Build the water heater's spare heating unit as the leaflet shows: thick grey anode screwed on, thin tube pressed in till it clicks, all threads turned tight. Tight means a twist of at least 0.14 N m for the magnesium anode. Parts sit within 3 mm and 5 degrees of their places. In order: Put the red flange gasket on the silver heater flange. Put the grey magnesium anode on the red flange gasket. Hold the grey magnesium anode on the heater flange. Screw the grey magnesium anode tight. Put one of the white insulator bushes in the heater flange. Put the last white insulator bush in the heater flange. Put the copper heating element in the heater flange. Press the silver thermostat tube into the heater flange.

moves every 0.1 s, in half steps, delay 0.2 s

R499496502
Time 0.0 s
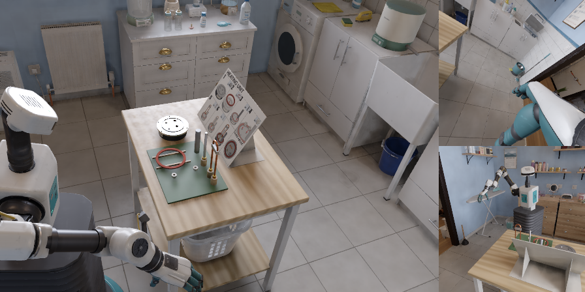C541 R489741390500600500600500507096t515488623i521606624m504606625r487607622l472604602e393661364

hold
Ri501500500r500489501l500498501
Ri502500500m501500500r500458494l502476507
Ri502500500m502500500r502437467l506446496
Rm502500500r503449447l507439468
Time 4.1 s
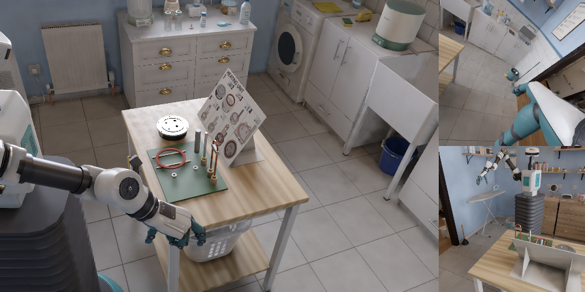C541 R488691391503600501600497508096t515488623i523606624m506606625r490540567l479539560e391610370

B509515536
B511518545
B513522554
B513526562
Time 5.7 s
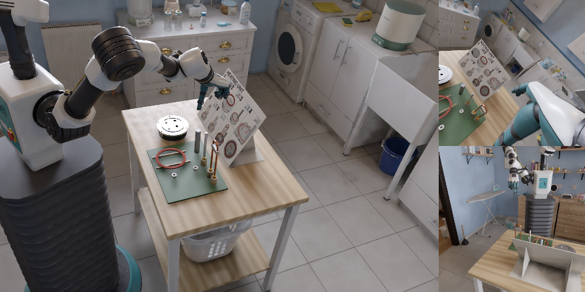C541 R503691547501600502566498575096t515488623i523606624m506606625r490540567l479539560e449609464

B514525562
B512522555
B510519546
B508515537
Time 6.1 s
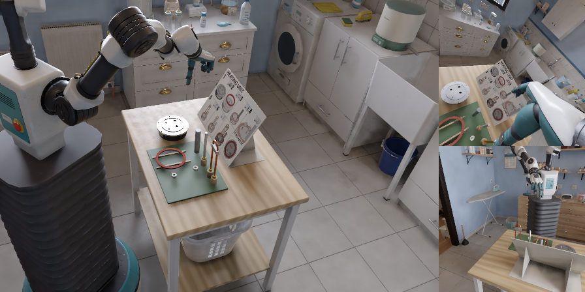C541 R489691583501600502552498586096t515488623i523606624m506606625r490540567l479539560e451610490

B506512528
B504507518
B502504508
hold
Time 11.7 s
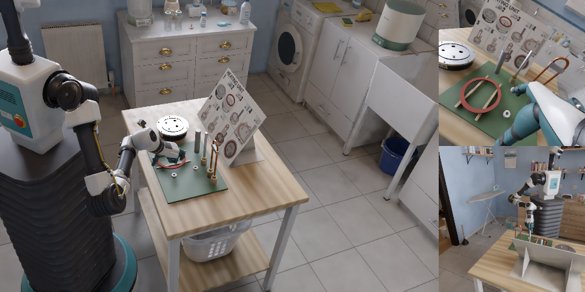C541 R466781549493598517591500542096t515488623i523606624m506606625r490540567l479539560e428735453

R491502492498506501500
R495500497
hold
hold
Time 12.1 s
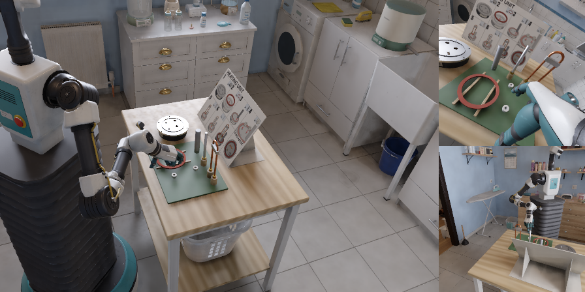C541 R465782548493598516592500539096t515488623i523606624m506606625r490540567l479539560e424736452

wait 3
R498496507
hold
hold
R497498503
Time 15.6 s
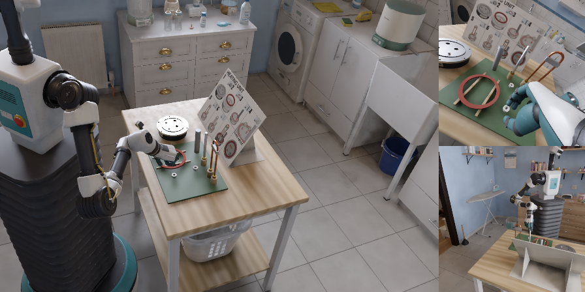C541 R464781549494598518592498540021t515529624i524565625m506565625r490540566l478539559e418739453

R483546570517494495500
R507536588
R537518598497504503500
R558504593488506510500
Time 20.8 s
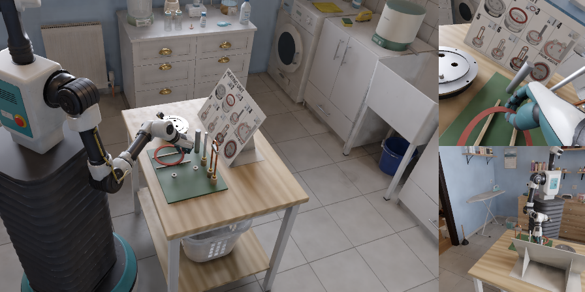C541 R477792585492598515590500543004t515538624i524556626m506557625r490541557l478541552e414759502

R491464621500480500500r499502499l500500499
R498474621500486500500
R498478621500490500500
R500484623502488499500
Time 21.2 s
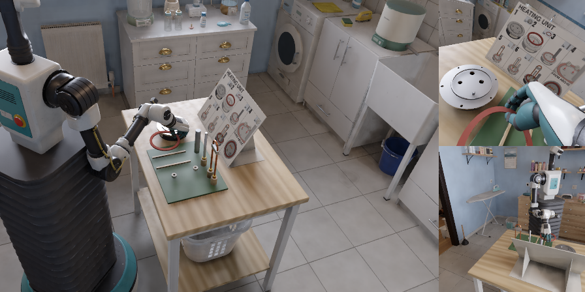C541 R473784607490599514583500556004t515538624i524556626m506557625r490543556l478541551e412758523

R502490622502484499500
R508498612502478499500
R511504601500474500500
R513512580500476500500
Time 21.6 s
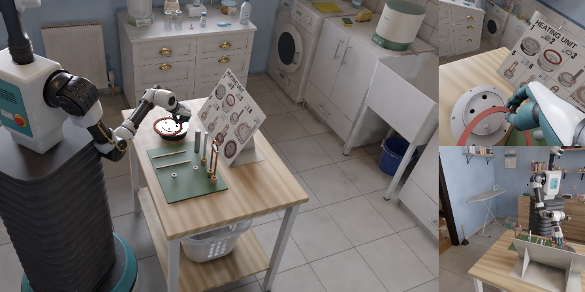C541 R473782627489598513578500563004t515538624i524556626m506557625r490543556l478541551e415751543

R510520557502480499500
R507520531502486499500
R501514512
hold
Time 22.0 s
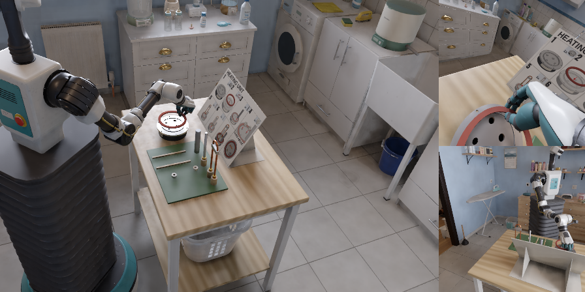C541 R476786641487598511568501574004t515538624i524556626m506557625r490543556l478541551e421744552

hold
hold
hold
hold
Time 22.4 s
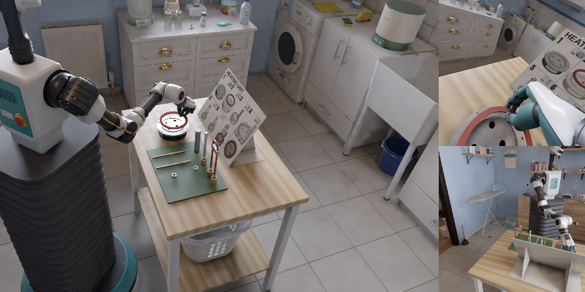C541 R476787642487598512566500575004t515538624i524556626m506557625r490543556l478541551e421744552

hold
hold
R497496497
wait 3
R498498499t505525489m499488494
R496502499503500497500
R494504500505500496500
R490508501507500496500
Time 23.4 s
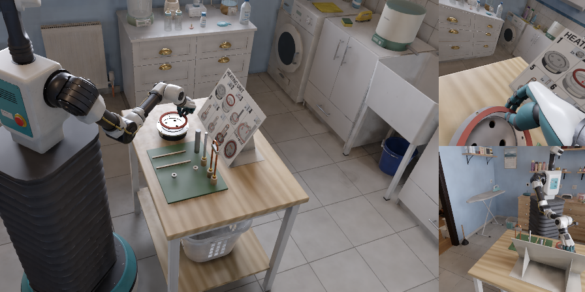C541 R476787642487598512566500575004t516538624i524556626m506557624r490543556l478541551e421744552

R490506501507500494500
R492508500t503523491i497486495m499491496
R494506500503500497500t502518493i498489496m499493497
R498506499
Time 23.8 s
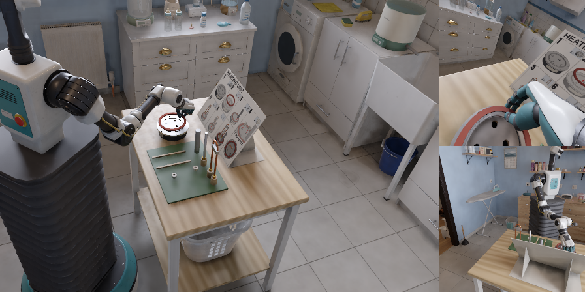C541 R475789642490598516566495575004t516537624i524556626m506556624r490543556l478541551e419746550

R498506499
R499504498t503519493
R500502500
R501502502
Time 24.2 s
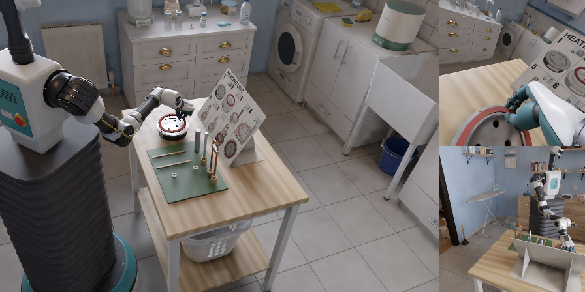C541 R475791642490598516566494575004t515537624i525555626m505557625r490543556l478541551e418746550

R499502502
R498504501
hold
hold
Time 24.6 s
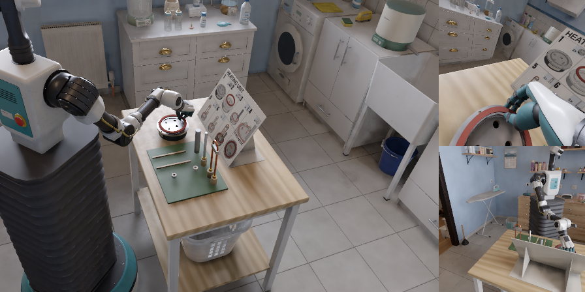C541 R475792643490598517566494575004t515537625i525555626m505557625r490543556l478541551e419746550

R498496499t503520492i496489495m500492496
hold
hold
Ri498488496
hold
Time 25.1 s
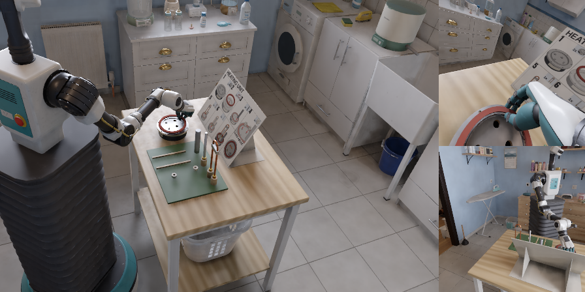C541 R475792643490598517566494575004t515537624i523556626m506556624r490543556l478541551e419746550

hold
R498496499500496500500
R498496501500492500500
Rt503519493i497489496m500493497
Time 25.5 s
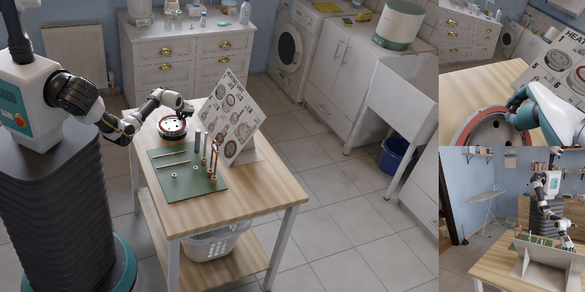C541 R475792643490598517566494575004t515537624i524556626m506556624r490543556l478541551e419746550

hold
hold
Rt502514495i499491497m500495498
Rt501505499i500497499m500498499
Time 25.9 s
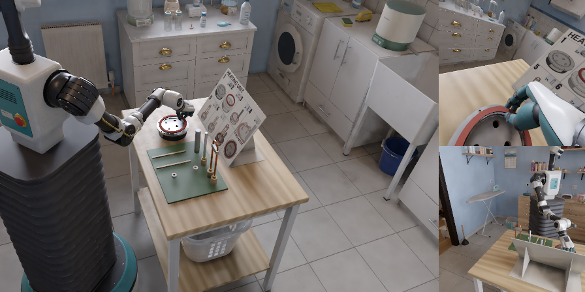C541 R475792643490598516564494577004t515537624i523556626m506557624r490543556l478541551e420746550

Rt500499500i500501500m500501500
Rt500497500i500503500m500503500
Rt500495500i500505500m500505500
Rt500493499i500510499m500508500r500498504l501499504
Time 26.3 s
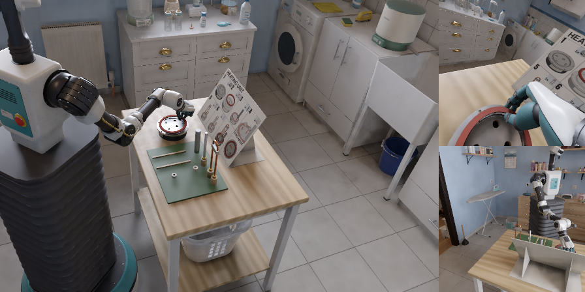C541 R475792643490598516564494577007t515535625i524557626m506558625r490543556l478541551e420746550

Ri499507499m500505500r500499504l500499503
Rt500498500i500503500r500498507l501498506
R498494499r500499504l500499503
R498484499i500499500r500500504l500500503
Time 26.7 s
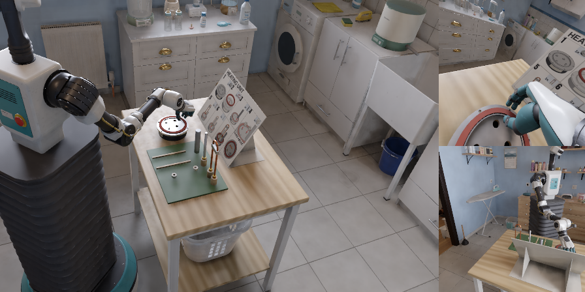C541 R475792643490598516564494577022t515529624i523565625m506565625r490542559l478540554e420746550

R498472499r500500502l500500502
R498464499r500500502
R496464499r500500502
R498474499r500500502l501500501
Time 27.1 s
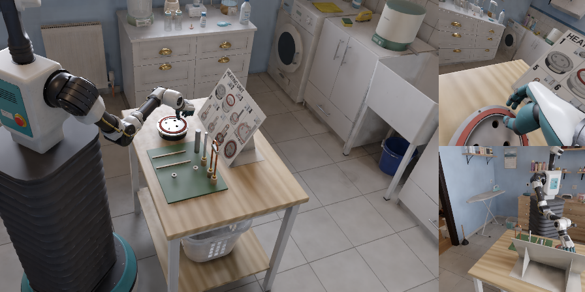C541 R475789643490598516564494577021t515529625i524564626m506565625r490541564l478539558e420746550

R498486499l501500501
Rr500499501
hold
hold
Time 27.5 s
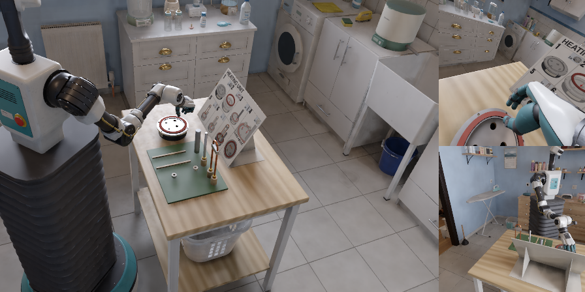C541 R475786643490598516564494577021t515529625i523564626m506565625r490540566l479539559e419746550

Rt499499500i500502500m500499500
Rt499490501i499512502m499492496
Rt499476502i497527502m499482478
Rt500465499i496534499m499481462
Rt501469497i493528496m502488459
Rm501496475
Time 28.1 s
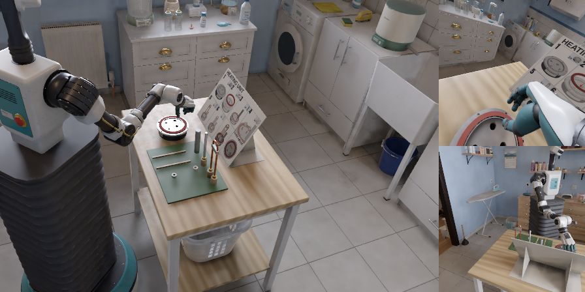C541 R475786643490598516564494577046t514507627i521590628m505546602r490540566l479539559e420746550

Rm500500488
Rt500497499m500500495
Rm500501497
hold
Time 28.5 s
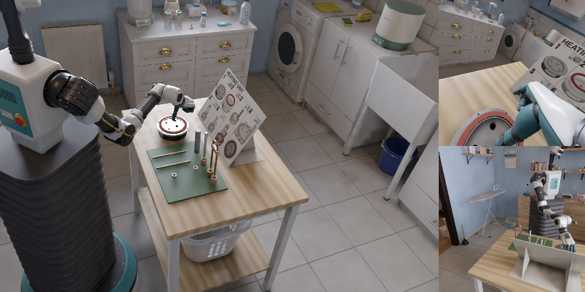C541 R475786643490598516564494577071t515489623i516605624m506543576r490540566l479539559e420746550

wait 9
R502478491498496499500t500508501i499496501
R508458479496492499500t500517502i499489502
R522446454491482498500t500517501i500489501
R532448430489474497500t500513500i500487500
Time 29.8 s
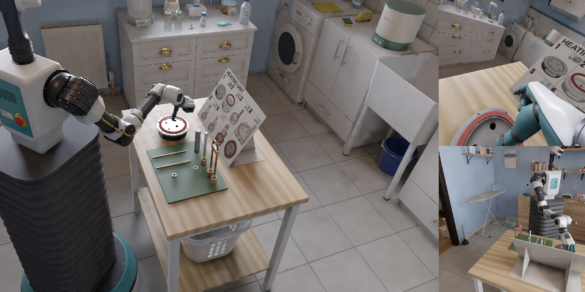C541 R475784642490598515563495578066t515492624i515603625m506544574r490540566l479539559e420746550

R536450410489468497500t500512500i500490500
R537450404491466496500t500513500i500488500
R538450401493464498500t500507500i500488500
R541452403494464495500t500504500i500489500
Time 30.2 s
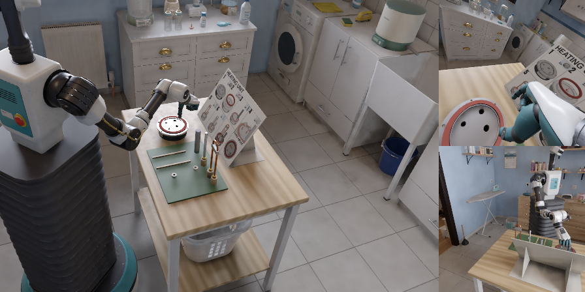C541 R481775629490599507549499587040t515511624i515587626m506544574r490540566l479539559e431748540

R543456404494466493500t500502500i500495500
R544462406493470492500i500497500
R539470414495474491500t500499500
R533478422499476490500t500504499i500493499m500500499r500500499
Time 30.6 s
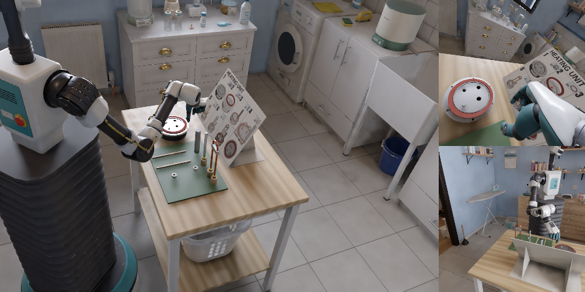C541 R491766608494600501527501596027t515518624i515575626m506544574r490540566l479539559e446746523

R524494439502482491500t500500499i500499500m500499500
R514508456502486493500t500502500i500501500
R506514477m500500501
hold
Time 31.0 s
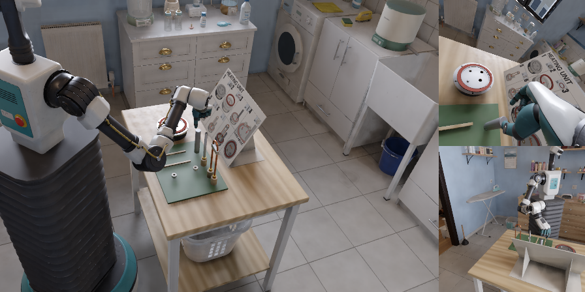C541 R496764596499600500515500599024t515519624i515572625m506543574r490540566l479539559e455741507

R498502501
R498500501
hold
hold
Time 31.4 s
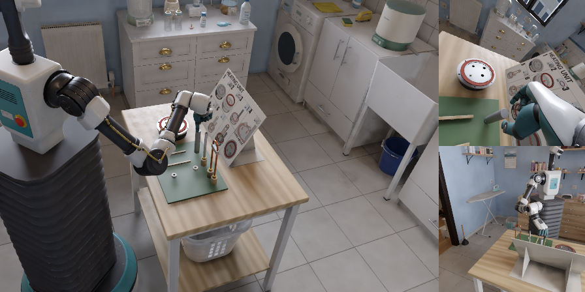C541 R497766595500600501513499599024t515520624i515574625m506543574r490540566l479539559e456740505

hold
R498516501
R498536501
R496544499498500499500
R496536499
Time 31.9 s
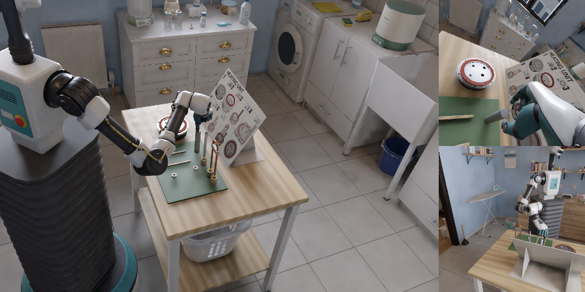C541 R497768595500600500513500599024t515520624i515574625m506543574r490540566l479539559e454741505

R498518501
R498506501
hold
hold
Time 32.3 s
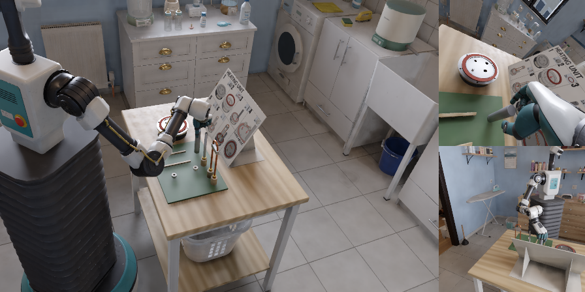C541 R497775595500600499513501599024t515520624i515574625m506543574r490540566l479539559e452743506

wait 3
R498496501
hold
hold
Rt500505500i500495500
hold
Ri500495500
Rt500504500i500495500
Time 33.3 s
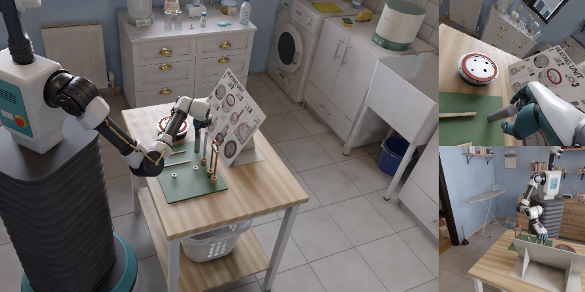C541 R497775595501600499513500599021t515522624i515572625m506543574r490540566l479539559e452743506

Ri500495500
Rt500504500i500495500
Rt500504500i500495500
Rt500504500i500495500
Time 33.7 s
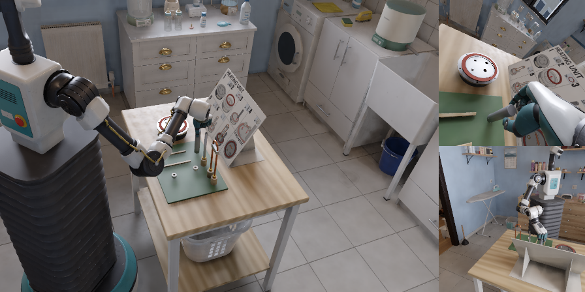C541 R497775595501600499513500599013t515527624i515566626m506543574r490540566l479539559e452743506

Rt500502499i500496499
Rt500507498i501491497m500500498r500500499l500500499
Rt501513496i502487495m500500497r500500497l500500497
Rt501515496i502487496m500500497l501500497
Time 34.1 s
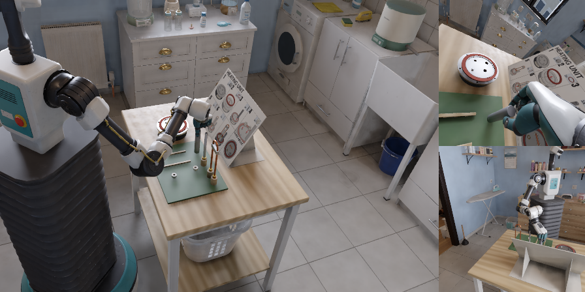C541 R497775595501600500513500599011t515527624i515564625m506544574r490540565l479539559e452743506

Rt501515496i502487496m500500497r500500497
Rm500500497r500500497l501501498
Rm500500497l500500498
Rm500500497r500500497l500500498
Rm500500497r500501497l500500498
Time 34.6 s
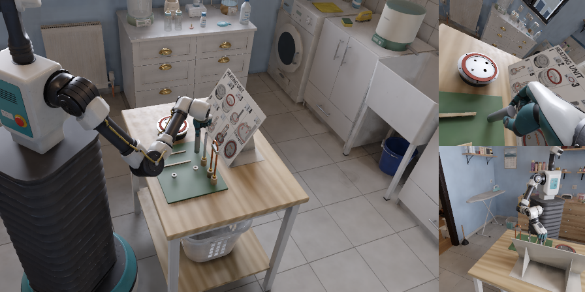C541 R497775595501600499513500599010t515528624i515563625m506544569r490540561l479540555e452743506

R496492501
R494472502m500500497r500501498l500501498
R488452508500496500500
R462440526500484500500
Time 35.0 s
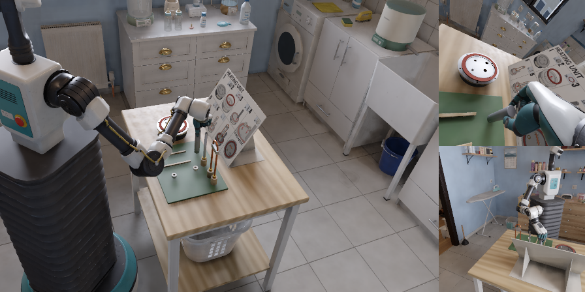C541 R497774595500600499513501599010t515528624i515563625m507544566r490541558l479540553e452743506

R432444545501472502500m500501498r500501499l500501499
R412446561501462502500
R407448567500460500500
R408456570500460500500r500501499
